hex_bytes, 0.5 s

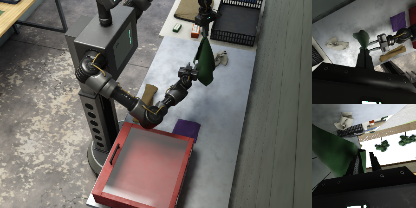R 185 1354 1421, 32 17 93, -94 0 33, 32. L 245 1131 1429, 10 98 -14, -81 0 -58, 2. Base. Camera 1545, -2 77 64, 100 3 0

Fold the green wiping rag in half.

7DF7E98B2800800800B4D800800800800800800FFF800800800
